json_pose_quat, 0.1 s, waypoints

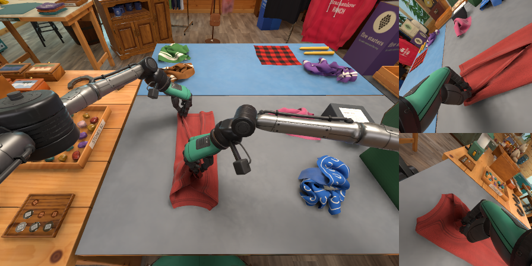R 375 5 42, 0 0 -100, -1 100 0, 0, tips 15 35 123, 21 48 125, 4 46 125, -13 47 122, -28 49 109. L 636 65 33, 0 -1 -100, -18 98 -1, 0, tips 17 -41 125, 23 -54 127, 3 -46 124, -12 -47 122, -27 -49 109. Base. Head 0 43. Camera 133 0 498, 65 0 -76, 0 -100 0
{"right": {"position": [0.375, 0.005, 0.042], "rotation": [0.000, 0.006, -1.000, -0.001], "gripper": 0.000, "thumb": [0.015, 0.035, 0.123], "index": [0.021, 0.048, 0.125], "middle": [0.004, 0.046, 0.125], "ring": [-0.013, 0.047, 0.122], "little": [-0.028, 0.049, 0.109]}, "left": {"position": [0.636, 0.065, 0.033], "rotation": [0.002, -0.091, 0.996, -0.003], "gripper": 0.000, "thumb": [0.017, -0.041, 0.125], "index": [0.023, -0.054, 0.127], "middle": [0.003, -0.046, 0.124], "ring": [-0.012, -0.047, 0.122], "little": [-0.027, -0.049, 0.109]}, "base": [0.000, 0.000, 0.000], "head": [-0.001, 0.749]}

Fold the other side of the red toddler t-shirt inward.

{"right": {"position": [0.375, 0.015, 0.057], "rotation": [0.002, 0.006, -1.000, 0.001], "thumb": [0.021, 0.074, 0.101], "index": [0.018, 0.026, 0.113], "middle": [0.005, 0.035, 0.118], "ring": [-0.013, 0.048, 0.122], "little": [-0.028, 0.050, 0.109]}, "left": {"position": [0.636, 0.067, 0.036], "rotation": [-0.001, -0.095, 0.995, -0.002], "thumb": [0.021, -0.083, 0.098], "index": [0.018, -0.025, 0.112], "middle": [0.005, -0.038, 0.119]}, "head": [-0.008, 0.749]}
